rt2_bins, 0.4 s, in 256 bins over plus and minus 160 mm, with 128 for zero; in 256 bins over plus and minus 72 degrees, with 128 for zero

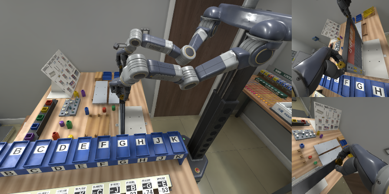R 644 -126 1191, 0 0 -100, 52 -85 0, 20, tips 15 29 124, 24 64 126, 6 64 125, -10 43 56, -22 42 51. L 645 192 1190, 1 0 -100, -52 85 0, 20, tips 15 -29 124, 23 -64 125, 6 -63 125, -10 -43 56, -22 -42 50. Base. Camera 657 729 1610, -18 -77 -61, -98 15 10

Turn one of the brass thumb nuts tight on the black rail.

0 129 128 128 128 128 79 242 128 128 128 128 128 128 128 128 128 128 128 128 128 128 128 129 128 128 128 129 79 243 128 131 129 129 127 128 128 126 129 128 128 128 128 128 128 128 128 128
